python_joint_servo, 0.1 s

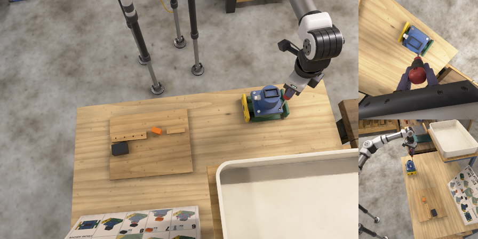R joints -44 101 87 62 83 98 136, 868 147 232, 1 1 -100, -43 90 0, 31. Torso joints 671. Base. Camera 1072 -254 995, -34 6 -94, 43 90 -9
arm.servo_j([-0.774, 1.760, 1.515, 1.074, 1.441, 1.702, 2.380])
arm.gripper.move(0.031)
torso.move(0.671)
base.move(0.000, 0.000, 0.000)

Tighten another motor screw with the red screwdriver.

arm.servo_j([-0.770, 1.759, 1.512, 1.067, 1.440, 1.715, 2.524])
arm.gripper.move(0.022)
